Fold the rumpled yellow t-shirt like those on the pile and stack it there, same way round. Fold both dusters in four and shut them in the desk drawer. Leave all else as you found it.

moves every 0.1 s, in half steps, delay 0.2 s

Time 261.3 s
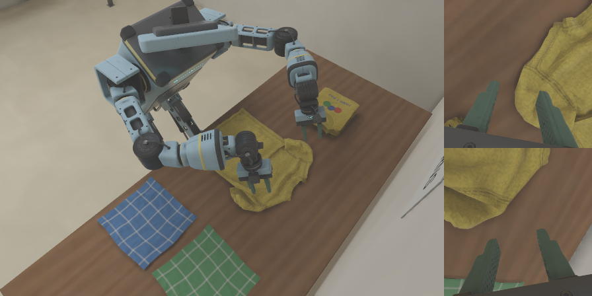C553 R545749390532592479594467500044e452713404 L604749453529591471405530498044e579702545

R480466505487468509503 L493466519491468510503
R480464507487468511500 L493466519491470510500
R480466505489470512503 L491466518493470511500
R482466506487470509500 L491466518493468511500
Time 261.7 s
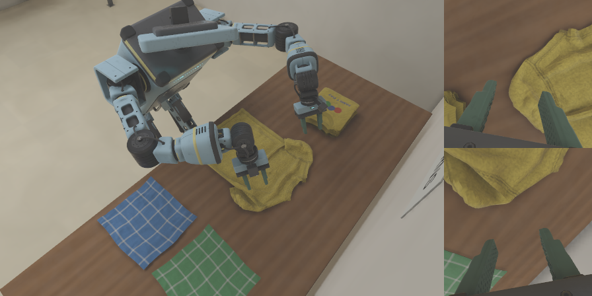C553 R541742391530593478593476526050e449707403 L602741457529592472406521473050e580698549

R480466505487468509503 L493466519491468510505
R480464505487468509500 L493466519491468510500
R480466505489468510500 L491466518493468511503e497478512
R480466505489468510500 L493466519494468509500
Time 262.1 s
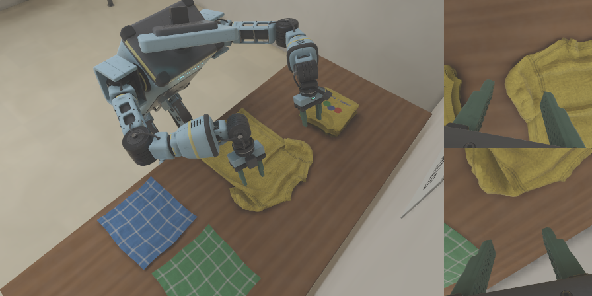C553 R537734392529593476586486550056e446703403 L601734461528592473414512450055e580695552

R480466505487470509504 L493468519492470508500
R486472505490476508500 L494474515494476509500
R491480504492482506500 L495480511496482507500
R496492501497490503500
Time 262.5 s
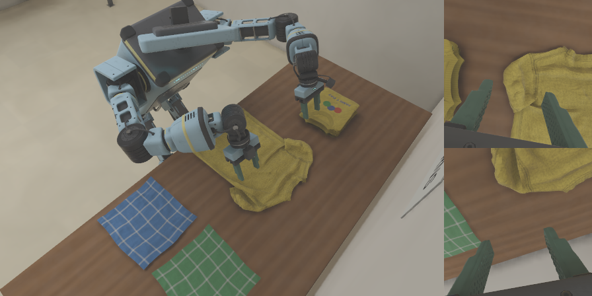C553 R532726394528593475572497569060e444699402 L599726465528592474428502431058e579692555

R498498500 L500498502500498500500
L500500500
hold
B499501500
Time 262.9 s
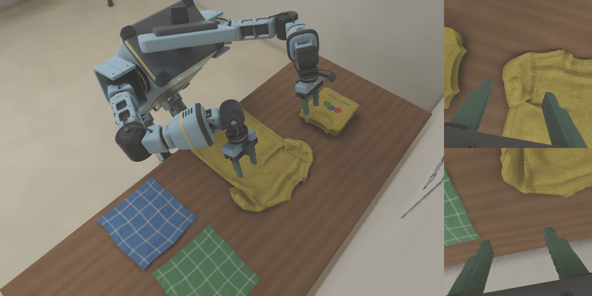C553 R532725394528593475568500574060e444699402 L599724466528593475432500426058e579691555

B492505500
B480513499
B467521498
B459526497
B459526497
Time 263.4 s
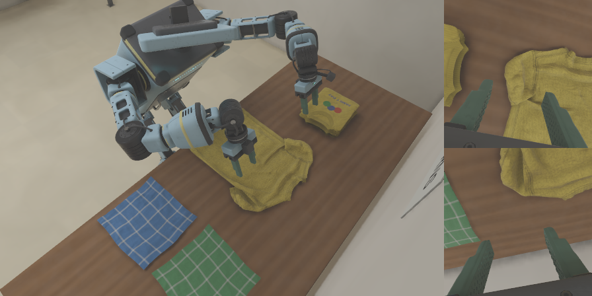C553 R530725399527593475568499573060e441699411 L597725472527593475432500427058e577691564

B465522498
B475516499
B489507499
hold
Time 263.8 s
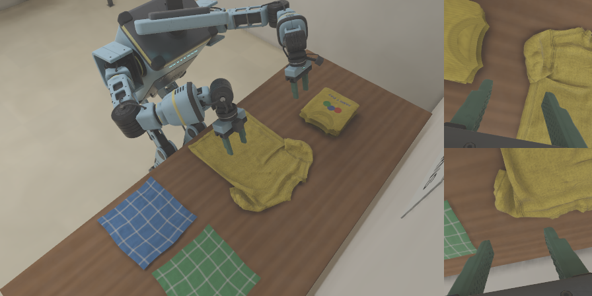C553 R523724420528593474568500573060e435699429 L591724491527593474431500427058e572691581

hold
hold
hold
hold
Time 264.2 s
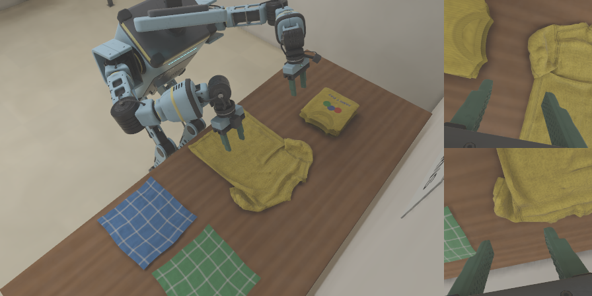C553 R523725420527593475569500573060e435699429 L591725491527593475431500427058e572691581

hold
hold
R502506519501500502500 L503506497499500498500
R502514542503500503495 L506514493497500497500
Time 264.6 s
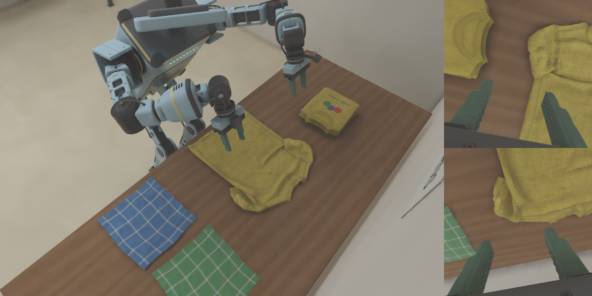C553 R523725420527593474569500573060e435699429 L590725492527593474431500427058e572691581

R505522565505500505500 L513524491495500497500
R507528582505500505493 L516528485495500495497
R507530590507498506500 L516532485496498493500
R504530592506498508497 L514530485494498492500
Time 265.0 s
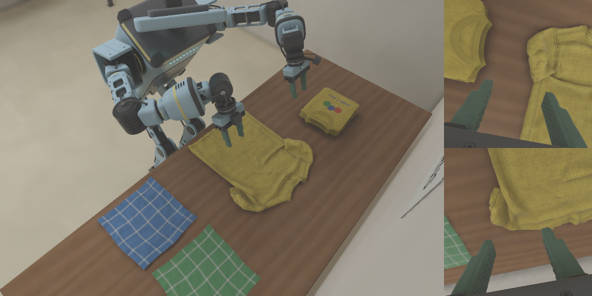C553 R523728431525594477569500573052e438700430 L592728490530591472431500427057e573693581

R505530590506500508500e536504515 L514530485493500494500
R507532590506500508500e537500517 L516532485493500494496
R507530590506498508500 L516530485494500492500
R507530590507498506495 L514530483494500492500
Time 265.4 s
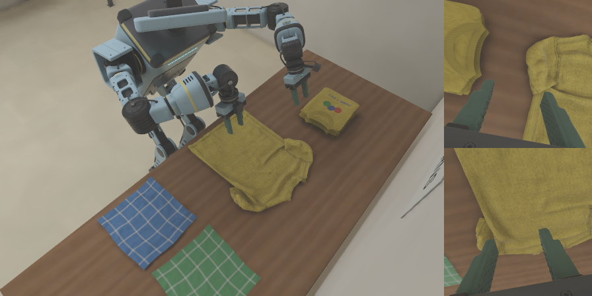C553 R525735451520596481568500573049e446701434 L596735487534588468432500427052e574697580

R509534589507500506500 L514532483493500494500
R514534586507500506500 L513532481493500494495
R521538583507500506500 L513534481495500495500
R526540580507500506496 L512534478495500495500
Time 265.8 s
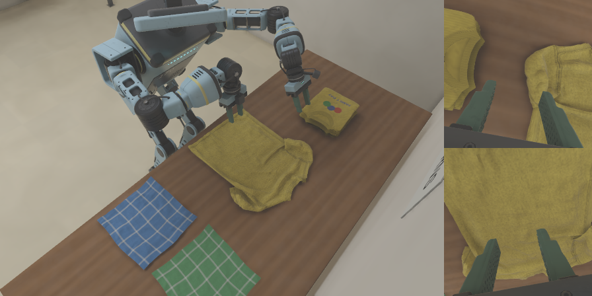C553 R527742471516598485568500573044e456704439 L599742483539585464432500427047e574701579

R526542578505500505500 L512534476493500494500
R526542578505500505500e551512545 L512534476493500494495
R528542579505500505500 L512534478495498495500
R528542579505500505497 L512534478495498495500
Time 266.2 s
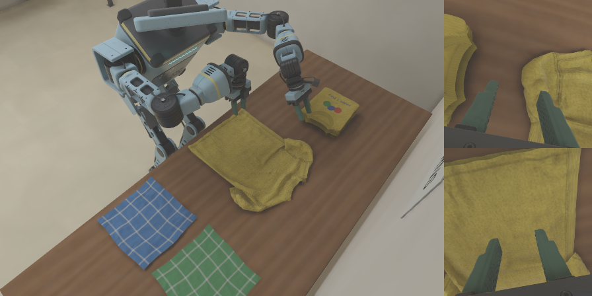C553 R532751488511599490568500573040e467708448 L602749478542582461432500427042e574706576

R528542579507500506500 L512536476495500495500
R527540576505500503500 L512532478495500495496
R520534562503500503500 L511526482495500495500
R514522545503500503500 L507518487
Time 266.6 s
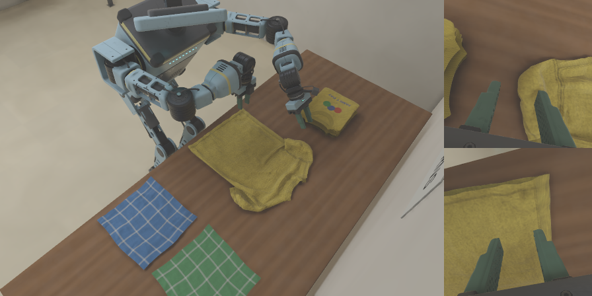C553 R538760506507600494568500573037e478713460 L604757473545579458432500426038e573710572

R507512522 L503510495
R502504507
hold
hold
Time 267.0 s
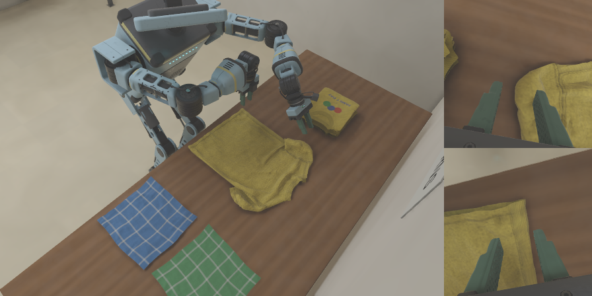C553 R541764514505600495568500573037e481715465 L606760471547577457432500426037e573712571

R500510502500498500497 L500512498
R501524502502500500496 L501526496
R501538504501500502500 L499544494
R502548507501500502500 L500554492500500498497e496522485
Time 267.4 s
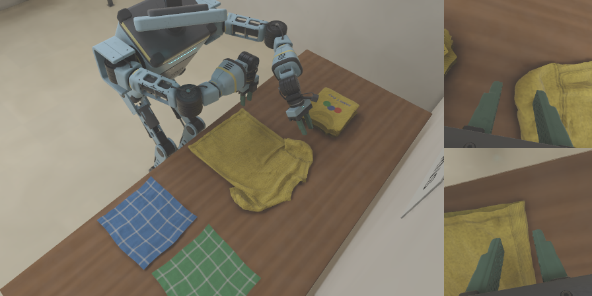C553 R541767514505600496568500573033e481717465 L606763470547577457432500426037e572713570

R502552509e503524505 L498560489e493524488
R501550506501500502497e501522504 L500556492e493526486
R501540506e501520506 L499546494
R501530506502500500500e501516504 L499532494
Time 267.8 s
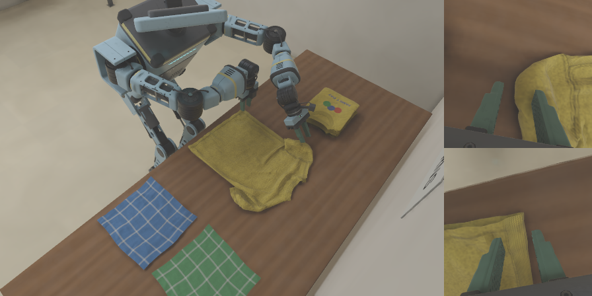C553 R541779516503600497568500574030e481722467 L606777468547577457432500426034e571719567

R501514504 L500516498
R500504500 L498506500
hold
L500502500
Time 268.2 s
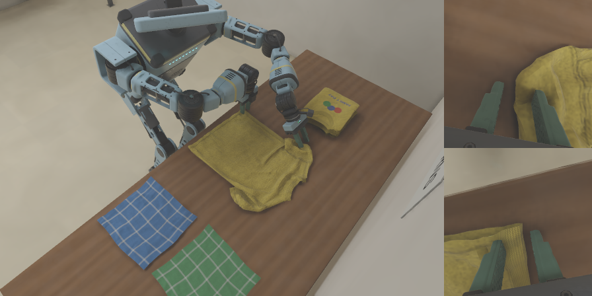C553 R541782517503600498568500574030e482725467 L606780468548576457432500426034e571721566

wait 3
R500502500 L500504500
R500504502
R498506501 L500506498
R498506500500500500492 L499506498500500502491
R497502495 L497506495
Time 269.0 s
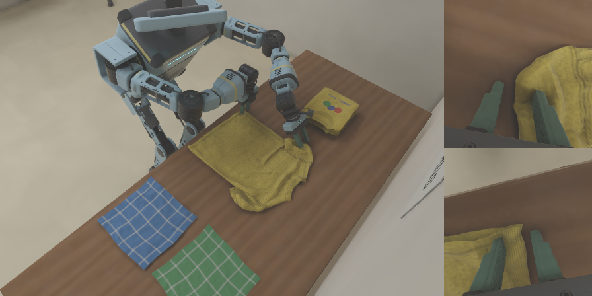C553 R541782517503600498568500574030e481725467 L606780467548576457432500426034e570721566

R495500495500500500486 L495506495500500500483
R495500495 L495504495
R495502495500500500492 L495506495502500500491
R495504495 L493506494
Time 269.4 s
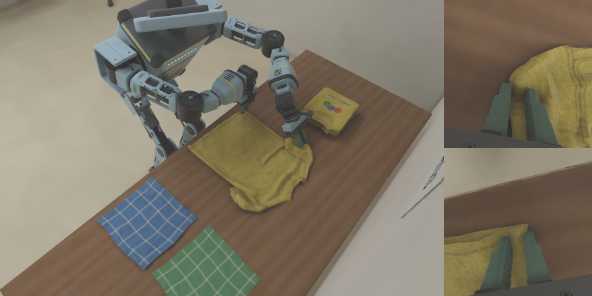C553 R540782516503600498568500574008e481725466 L604780466547576456432499426010e570721565

R495506495500500500495 L495506495502500500495
R495506495 L494506492
L495508495
hold
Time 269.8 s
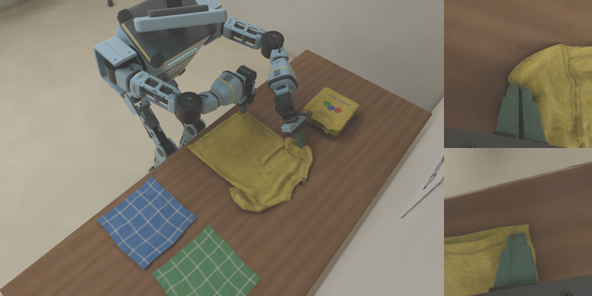C553 R539783515503600498568500574000e480725465 L604780465547576456432500427002e569722564

R499506498
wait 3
R499496498500500502500
R499488498500500502528
R501490496500500502500
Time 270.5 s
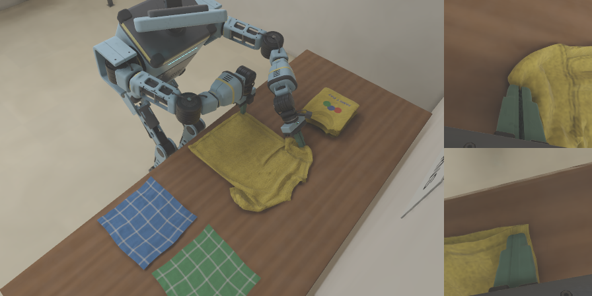C553 R538783515503600498568500574000e480725464 L603780465547576456432500426002e569722564

R501496494
R501502494
R501506496
hold
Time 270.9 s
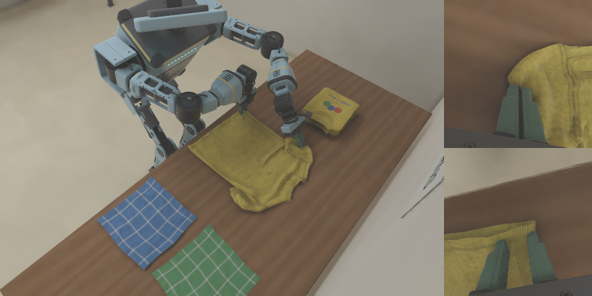C553 R538781514502600497568501574028e480725464 L603780465547576456432500426002e569722564

R500504500
R500502500
hold
hold
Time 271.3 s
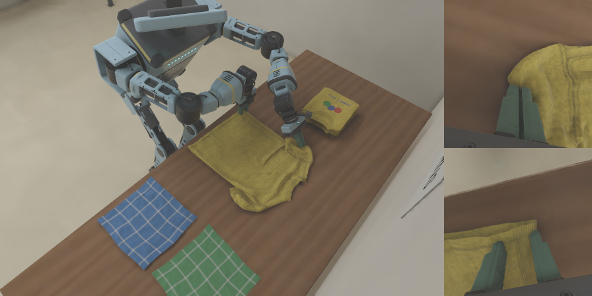C553 R538782514502600497568501574028e480725464 L603780465547576456432500426002e569722564

hold
hold
R502500499
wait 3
R500502500
R500504500
R500508498
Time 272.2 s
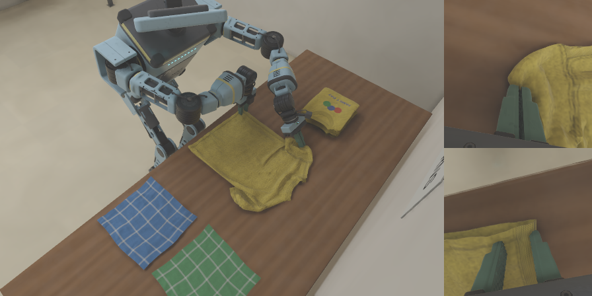C553 R539782514502600497568501574028e480725464 L603780465547576456432500426002e569722564

R500508498
R499506498502500500490
R499508498500500500490
R497508495500500500490
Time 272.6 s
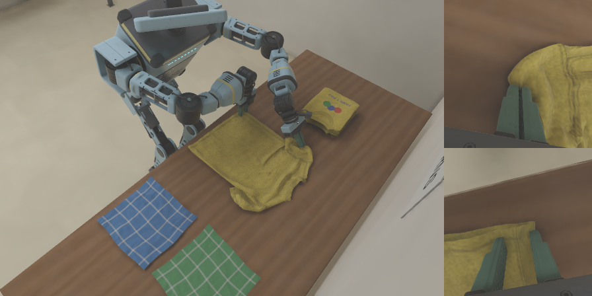C553 R539783514502600497568501574028e479726464 L603780465547576456432500426002e569722564

R497506495
R497506495500500500493
R497506495
R497508497500500500495
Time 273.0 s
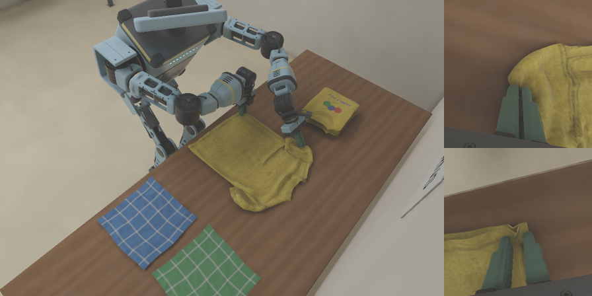C553 R538783513502600498568500574008e479726463 L603780465547576456432500426002e569722564

R497508495
R497506495
hold
hold
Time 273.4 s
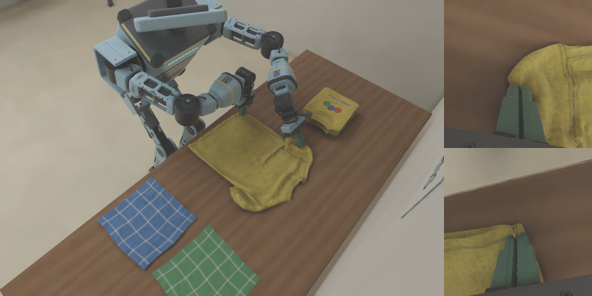C553 R537783513502600498568500574002e478726462 L603780465547576456432500426002e569722564

hold
R497502497 L497498495
R495494495502500499500 L494488492500500502500
R495484495505500497500 L490472489
R495476495505500495500 L489460487497500503500
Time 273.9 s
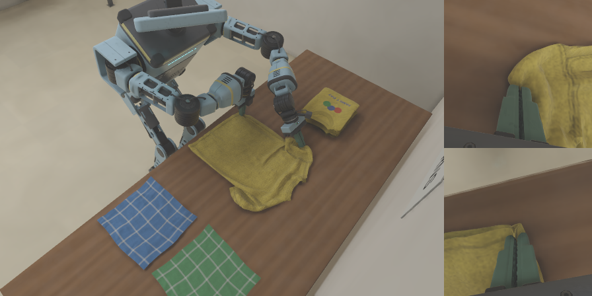C553 R537783512502600498568500574002e478726461 L603779464547577456432500427002e569721563

R491476494503500495500 L484460482
R490482489503500497500 L480466479498500501500
R490484489505500497500 L477468476498500501500
R490482489505500497500 L476468473
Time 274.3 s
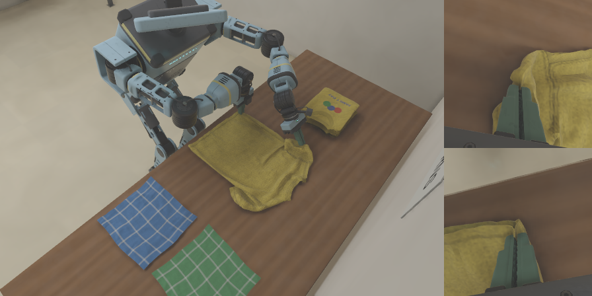C553 R535778510506600501568495573002e475724457 L599771460546577455432497426002e568718561

R488484489505500497500 L474474473498500501500
R489488487503500497500 L472480473
R489492487503500497500 L470484470497500503500
R487492487505500497500 L471484468
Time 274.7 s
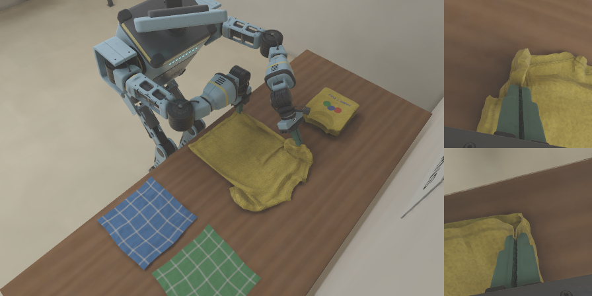C553 R533775508508600505568491573002e472724453 L594765455545577454432495427002e566716557

R486492488505500497500 L471488468
R487494487503500497500 L469492468498500501500
R487498487503500497500 L469496468
R487502487505500497500 L469502466498500501500e475496467
